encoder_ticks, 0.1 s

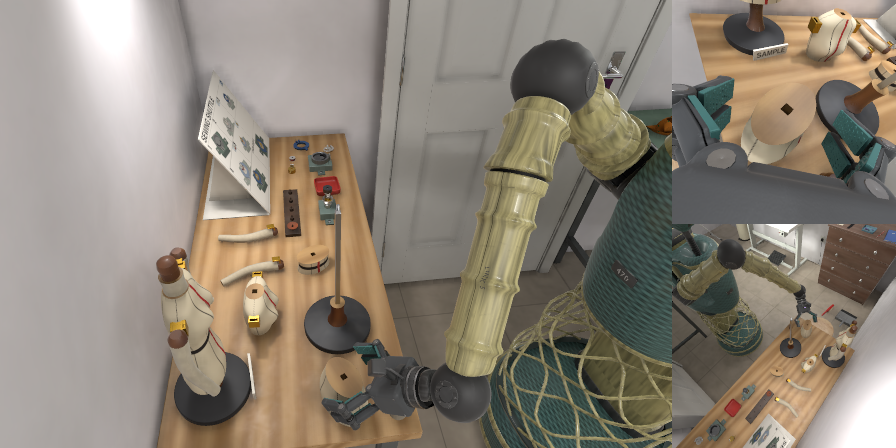R joints 130 -12 34 94 -88 -68 -45, 827 45 863, 59 -56 -58, -69 -72 0, 112. Torso joints 485. Base. Camera 953 426 1614, -20 -71 -67, -96 27 0
3533,1907,2435,3116,1043,1272,1537,112,485,0,0,2048

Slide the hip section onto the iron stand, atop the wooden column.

3499,1908,2432,3114,1012,1267,1565,112,486,0,0,2048
